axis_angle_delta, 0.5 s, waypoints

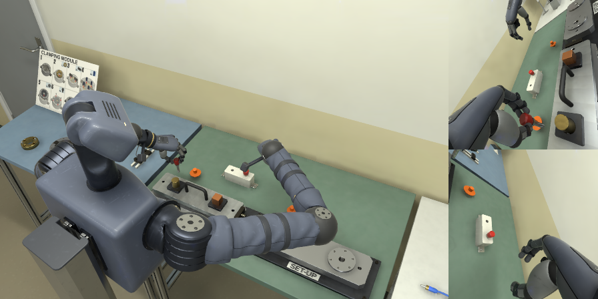R 627 -103 1056, 33 -10 -94, 57 82 11, 44, tips 15 18 124, 24 77 125, 6 77 125, -10 40 66, -21 39 59. L 476 232 1018, 21 2 -98, -73 67 -14, 16, tips 16 -33 123, 24 -63 124, 6 -65 125, -10 -43 56, -22 -42 51. Camera -287 -642 2078, 58 47 -67, 59 -80 -6

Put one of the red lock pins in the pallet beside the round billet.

right position: 0.0 0.0 -0.1; gripper: 4.5; thumb: 0.0 0.0 0.0; index: 0.0 -0.1 0.0; middle: 0.0 0.0 0.0; ring: 0.0 0.0 0.0; little: 0.0 0.0 -0.1
left position: -4.7 3.8 -1.6; rotation: 0.08 0.11 0.99 2.1; gripper: 0.1; thumb: 0.1 -2.0 -0.8; index: -0.1 0.8 -0.2; middle: 0.0 1.0 -0.4; ring: 0.0 0.0 0.0; little: 0.1 0.1 0.1
